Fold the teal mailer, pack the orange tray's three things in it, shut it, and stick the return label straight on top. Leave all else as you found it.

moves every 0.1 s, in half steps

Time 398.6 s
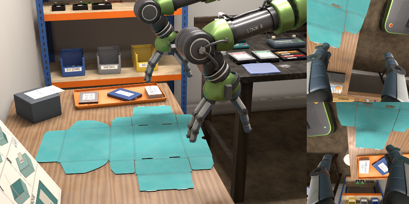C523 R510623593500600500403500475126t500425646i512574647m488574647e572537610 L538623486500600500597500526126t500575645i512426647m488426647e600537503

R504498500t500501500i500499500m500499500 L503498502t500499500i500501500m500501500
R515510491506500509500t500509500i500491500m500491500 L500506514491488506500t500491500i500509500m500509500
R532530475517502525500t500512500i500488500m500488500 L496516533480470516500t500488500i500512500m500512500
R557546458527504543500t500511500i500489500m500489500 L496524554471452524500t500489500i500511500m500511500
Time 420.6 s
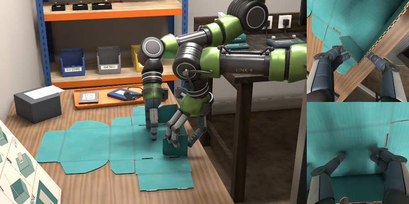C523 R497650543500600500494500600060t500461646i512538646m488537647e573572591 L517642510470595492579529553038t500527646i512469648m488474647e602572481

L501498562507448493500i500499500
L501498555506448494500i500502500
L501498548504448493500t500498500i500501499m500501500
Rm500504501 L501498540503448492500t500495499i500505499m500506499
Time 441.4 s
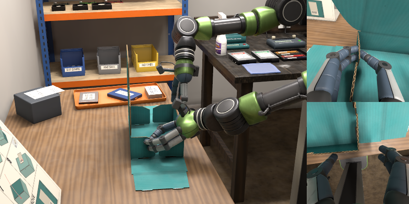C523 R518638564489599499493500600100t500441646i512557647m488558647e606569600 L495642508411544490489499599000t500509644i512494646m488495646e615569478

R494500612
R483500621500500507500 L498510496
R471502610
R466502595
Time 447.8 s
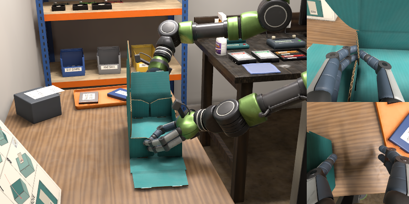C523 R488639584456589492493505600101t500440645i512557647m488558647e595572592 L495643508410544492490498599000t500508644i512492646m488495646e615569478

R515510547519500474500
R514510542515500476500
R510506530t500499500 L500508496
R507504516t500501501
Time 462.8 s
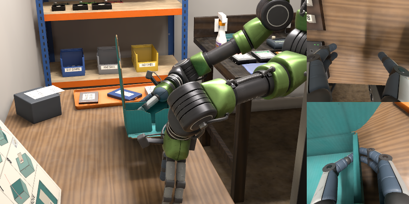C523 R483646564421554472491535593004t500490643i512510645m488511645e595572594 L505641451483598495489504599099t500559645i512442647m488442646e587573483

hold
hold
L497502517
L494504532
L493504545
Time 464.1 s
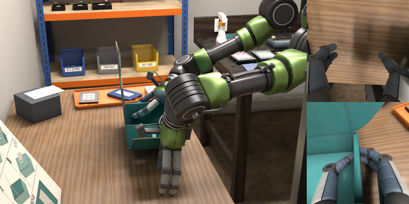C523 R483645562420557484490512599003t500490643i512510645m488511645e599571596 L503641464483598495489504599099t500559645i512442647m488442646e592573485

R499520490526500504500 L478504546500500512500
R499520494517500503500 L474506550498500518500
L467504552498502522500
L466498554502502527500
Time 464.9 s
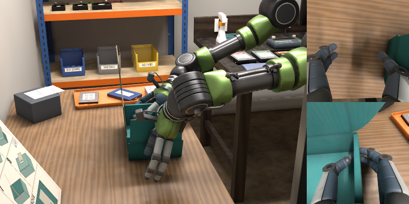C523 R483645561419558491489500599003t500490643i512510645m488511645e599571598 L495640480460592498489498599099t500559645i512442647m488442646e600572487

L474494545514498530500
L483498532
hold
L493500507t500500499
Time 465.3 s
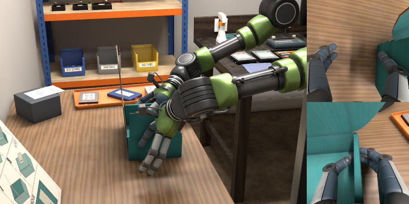C523 R483645561419558491489500599003t500490643i512510645m488511645e599571598 L492639486448586503489490599099t500559646i512442647m488442646e603572488

L495500504502500501500
Lt500501499
hold
L498498503t500497500i500504500m500505500
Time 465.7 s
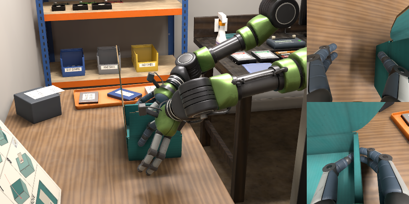C523 R483645561419558491489500599003t500490643i512510645m488511645e599571598 L491639486448585504490490599099t500559646i512443647m488442646e603572488

L497480512503498502500t500496500i500505500
L498460522507498504500t500495500i500505500m500505500
L496442528512498507500t500496500i500505500m500506500
L495436530516500508500t500496500i500505500m500506500
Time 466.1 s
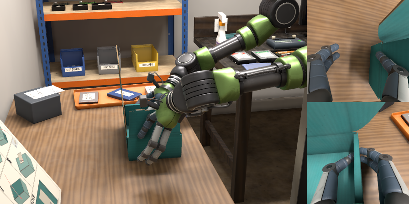C523 R483645561419558491489500599003t500490643i512510645m488511645e599571598 L491633489446584506489485598087t500553646i512448646m488449646e605571488

L491450532518500509500t500496500i500505500m500506500
L491470537519500507500t500496500i500505500m500506500
L489490543519498507500t500496500i500505500m500506500
L490502550518498509500t500496500i500505500m500505500
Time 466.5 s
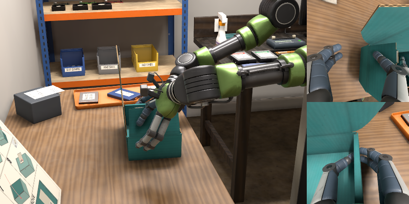C523 R483645561419558491489500599003t500490643i512510645m488511645e599571598 L490627495442580514489475596072t500544646i512454646m488456646e606571488

L489510552516498508500t500496499i500505500m500505500
L489514555515498507500t500495500i500505500m500505500
L488520554512498507500t500495500i500505500m500505500
L489528552512498507500t500495500i500505500m500505500
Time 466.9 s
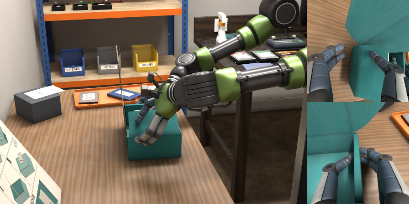C523 R483645561419558491489500599003t500490643i512510645m488511645e599571598 L489629503438576520489467594056t500534645i512459646m488461646e607571487

L491534549507498507500t500495500i500505500m500505500
L493538541t500496500i500505500m500505500
L493540533491500499500t500496501i500505500m500505500
L492540524476502492500t500496501i500505500m500505500
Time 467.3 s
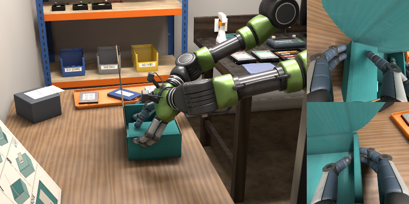C523 R483645561419558491489500599003t500490643i512510645m488511645e599571598 L488635509437575520489467594045t500528645i512465646m488466646e606571485

L492542516464502489500t500496501i500505500m500505500
L494544510459502491500t500495500i500505500m500505500
L495546504459500493500t500499500i500505500m500500501
L496544502461500494500t500501500i500505500m500499500
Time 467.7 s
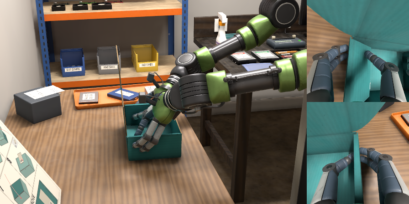C523 R483645561419558491489500599003t500490643i512510645m488510645e599571598 L488641510440580504489487599038t500525645i512470647m488468647e604572483

L497540498464500497500i500505500
L497534498469500497500t500495499i500502500m500504499
L498528496473500497500t500492498i500502499m500506499
L496520495478500498500t500492498
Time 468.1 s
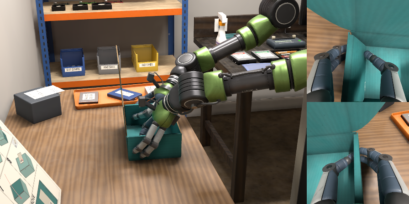C523 R483645561419558491489500599003t500490643i512510645m488510645e599571598 L488646510441580490489504599032t500522644i512473646m488471646e602572482

L497514493483500497500t500494499i500504499m500505500
L498510492t500495499i500504499m500504499
L499508490501500498500t500495499i500505499m500504499
L500506488512500500500t500494498i500505499m500505499
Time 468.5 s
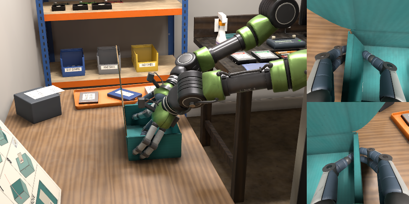C523 R483645561419558491489500599003t500490643i512510645m488510645e599571598 L488647509442580487489509599025t500518644i512476645m488476645e601572482

L501504484522500502500t500493498i500505499
L500504481531500503500t500492498m500504500
L500502481536500503500t500491498i500505500m500504500
L500502481536500503500t500489497i500504500
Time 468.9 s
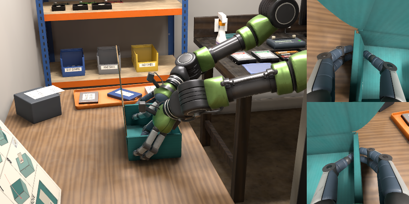C523 R483645561419558491489500599003t500490643i512510645m488510645e599571598 L488647507441581500490493599022t500520645i512481645m488481645e602572483

L499500483528500504500i500504499m500503499
L498500485521498504500t500486495m500503499
L497498486515498502500t500484494i500503499
L496498488511498502500t500483493m500503499
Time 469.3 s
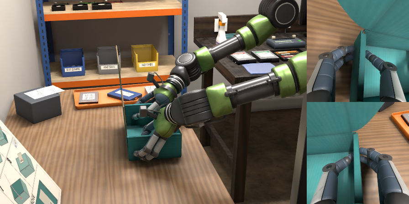C523 R483645561419558491489500599003t500489643i512510645m488510645e599571598 L488647507440580509490481598021t500522646i512484644m488483644e602572484

Lt500482493i500502499
Lt500481493i500502500m500503499
Lt500480492i500503499m500504499
hold
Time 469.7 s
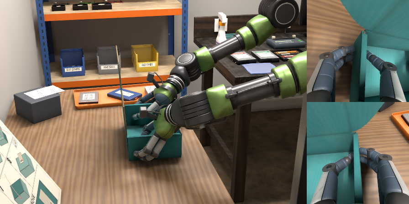C523 R483645561419558491489500599003t500489643i512510645m488510645e599571598 L488648506440579511490479597020t500522646i512486644m488483644e602572485

Lt500479491i500503499m500505498
Lt500478491i500504499
Lt500478490m500506498
Lt500479492i500507498m500508498
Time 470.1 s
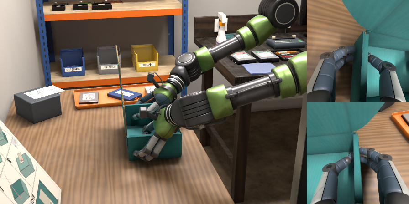C523 R483645561419558491489500599003t500489643i512510645m488510645e599571598 L488647506440579511489479597013t500516644i512487643m488485643e602572485

L495498497498500496500t500492497i500502499m500503499
L494496501492500490500t500504501i500498500m500498500
L493496507486502484500t500506501i500496500m500496500
L494496510483502482500t500506501i500496501
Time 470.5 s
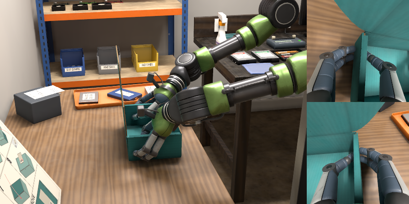C523 R483645561419558491489500599003t500489643i512510645m488510645e599571598 L488647506444583507489484598017t500519644i512486643m488483643e601572484

L493498515480502483500i500496501m500497501
L495500516477502488500t500503501i500496502m500498502
L495504516470502491500i500496501
L495508516462500493500t500501500i500498501m500499501
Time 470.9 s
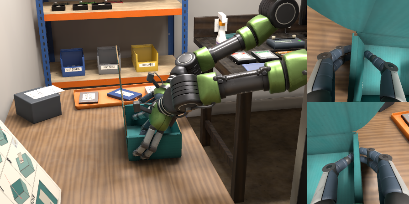C523 R483645561419558491489500599003t500489643i512510645m488510645e599571598 L488647508450587496489498599027t500523645i512479645m488479646e599572483

L495508511467500496500t500501500
L496508510478500498500m500501500
Li500503500m500502500
Lm500503499
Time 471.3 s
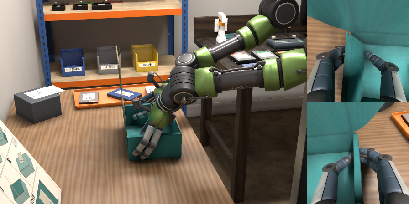C523 R483645561419558491489500599003t500489643i512510645m488510645e599571598 L488648509451586485489511599030t500524645i512477646m488478646e597572483

Lt500499500i500505499m500504499
Li500506499
Li500507498m500505498
L496502502i500507498
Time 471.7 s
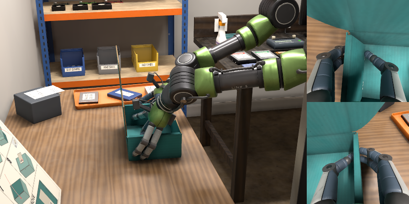C523 R483645561419558491489500599003t500489643i512510645m488510645e599571598 L488648509451586485489511599029t500524645i512477646m488478646e597572483

Li500503500m500501500
L497502501t500491497i500507499m500505499
L498502499t500482493i500512496m500511497
L499502494504500500500t500478491i500517494m500516495
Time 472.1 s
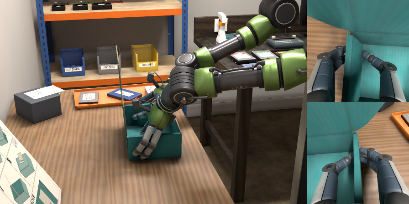C523 R483645561419558491489500599003t500489643i512510645m488510645e599571598 L487648508451586485489511599017t500515642i512479646m488480645e597572483

L499502494512500500500t500485494i500517494m500516495
L498500492518500502500t500489496i500519494m500517494
L499498490522500502500m500516495
L499498490527500503500t500490497m500515495
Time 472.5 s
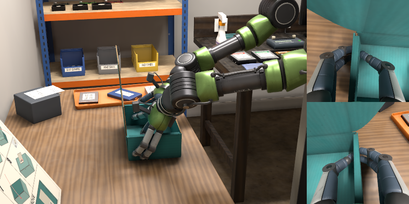C523 R483645561419558491489500599003t500489643i512510645m488510645e599571598 L487648507451587492489502599007t500511641i512486644m488487644e598572483

L502498489531500503500t500489496
L501498491533500504500t500489496i500512496m500512496
L500498493530500505500t500488495m500512496
L499498494524500503500m500512496
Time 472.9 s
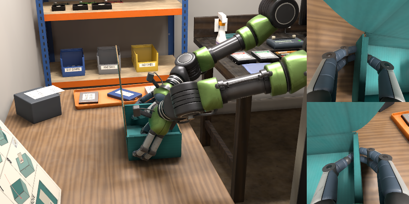C523 R483645561419558491489500599003t500489643i512510645m488510645e599571598 L488648506449586507489486598004t500511643i512490644m488489644e598572484

L499498497517500503500t500486494m500513496
Lt500485493m500513495
L498500499
L498500499
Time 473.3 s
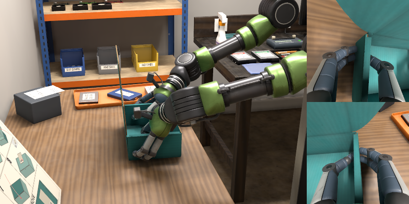C523 R483645561419558491489500599003t500489643i512510645m488510645e599571598 L488648505448585511490481598004t500512643i512491644m488489644e598572485

hold
hold
L499500502495498511500t500486494i500507498m500511496
L501500503490496524500t500489496i500505499m500509497
L502502504485494535500t500491497i500503500m500507498
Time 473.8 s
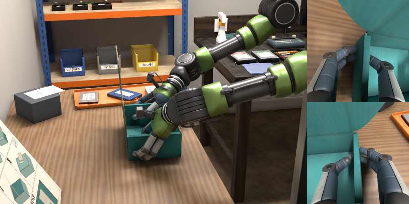C523 R483645561419558491489500599003t500489643i512510645m488510645e599571598 L488648506442581508490483598005t500512644i512490645m488489644e600572485

L502502504483492542500t500493497i500503499m500506498
L502504504480494544500t500494498i500503499m500505499
L502506504475494543500t500495498i500502499
L501508506474496541500
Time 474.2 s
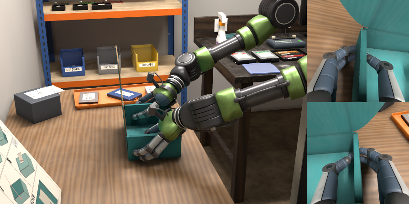C523 R483645561419558491489500599003t500489643i512510645m488510645e599571598 L488648506425566497489492599006t500512644i512489645m488488645e606571483

L502508504475498536500t500496499
L505514503481498533500t500495499i500504499m500507498
L506520502485496531500t500494498m500504499
L510526504m500504499
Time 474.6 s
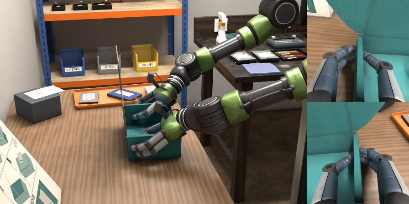C523 R483645561419558491489500599004t500489643i512510645m488510645e599571598 L486644506415552494492498600005t500512644i512489646m488489645e607571482

L513536501494494513500
hold
hold
L517546503
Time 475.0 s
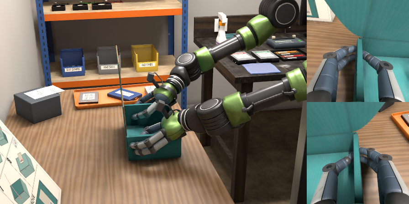C523 R483645561419558491489500599004t500489643i512510645m488510645e599571598 L486643506413548493491499600005t500512644i512489646m488489645e608571482

L517546503
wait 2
R499512502499500497500t500509496i500492497m500493497 L516528505500496486500t500497499i500502500m500502500
R499504502500500493500t500501500i500499500m500499500 L515512507500496474500t500501500i500501500m500501500
R497498501501500487500t500498500i500501500m500501500 L513498506501494465500t500502500i500499500m500499500
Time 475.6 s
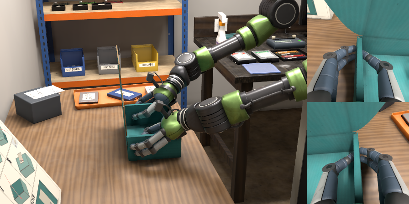C523 R483645561420559491489500599005t500489643i512511646m488511645e599571598 L487645506417555494492499600006t500512644i512488646m488488646e608571482

R497496501503500476500t500497500i500503500m500503500 L507486504502494466500t500503500i500498499m500498499
R494494501503500469500t500497500i500504500m500504500 L498476503505494470500t500504500i500496500m500496500
R497494501504500467500t500491501i500510500m500509500 L498484499502496471500t500505500i500494500m500494500
R499494502505500470500t500482502i500518500m500519501 L500492496501496472500t500505500i500494500m500494500
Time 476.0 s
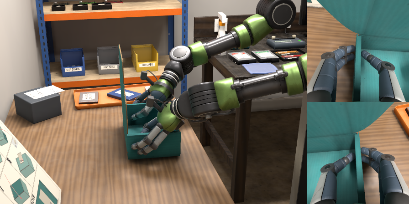C523 R482645561429570492489500599014t500484644i512516646m488515646e597572598 L487643507429570494490499600015t500517645i512484646m488485646e608571482

R501492503503500476500t500474502i500525500m500524501 L500492496499498478500t500504500
R502484501502500482500t500471501i500527501m500527501 L503486495499498483500t500503501
R508466503502502485500t500476500i500524500m500524500 L508472498500500486500
R517442503502500485500 L514458500501500487500i500500501m500500501
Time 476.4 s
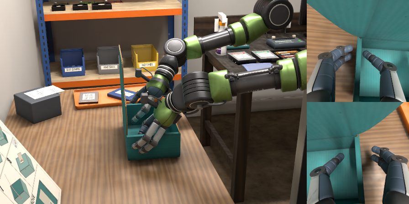C523 R482643561437578493489500599073t500454646i512544647m488544647e596572597 L488641506437578493489500599023t500521645i512480646m488480646e606571482

R526420504503500483500t500492500 L521442501502500485500
R526410519502506478500t500497500 L525434502502500485500
R514420549498518470500 L525432502502500485500
R503444585495532464500 L522440499497504489500
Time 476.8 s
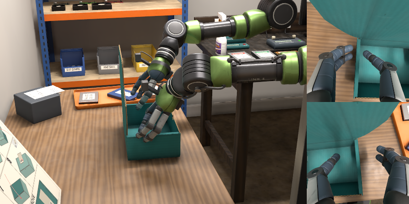C523 R486631563446584495492501600088t500447646i512552646m488552647e598571597 L491632507444582494490500599024t500521646i512480647m488480647e609571482

R491474615493544458500 L514454497487512499500
R484500634494550456500 L509470494477524509500
R477516642494554456500 L506480494472530515500
R473524644494556456500 L504484493469534519500
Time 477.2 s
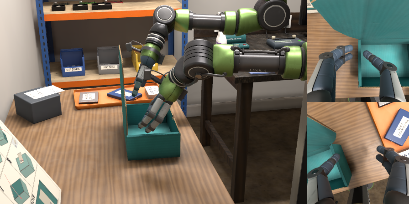C523 R484628582466594502517504599088t500447645i512552646m488552647e592572594 L493626506442581492499509600024t500521646i512480647m488480647e611570482

R467524642493556458500 L504486493468536520500
R462520635493556462500 L505484496468538520500
R464514624494552465500 L505484496468538520500
R470510608493546470500 L507484497468538520500
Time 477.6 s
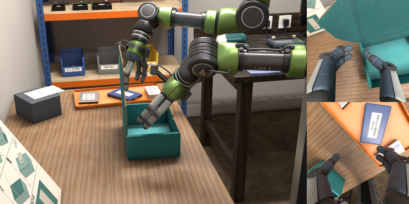C523 R479632604489599504546502589088t500447645i512552646m488552647e577573596 L493623505432573492517526595024t500521646i512480647m488480647e613570481

R477506589493538477500 L507484497468538517500
R485504569496528483500 L506484499472534515500
R492500542 L504488498481522512500
R497500519499508494500 L503494499
